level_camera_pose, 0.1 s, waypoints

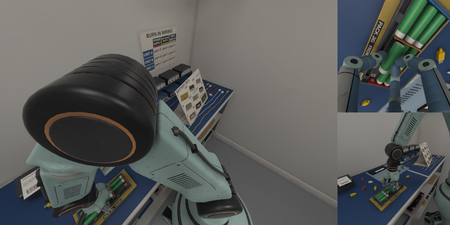R -286 623 87, -9 99 10, -74 -13 65, 11, tips 0 -21 147, 7 7 143, -6 7 143. Base. Camera 680, 0 70 71, 100 0 0
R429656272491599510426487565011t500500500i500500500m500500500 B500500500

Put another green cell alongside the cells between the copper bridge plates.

R429656272490599509425487565000t500512495i494493495m506493495
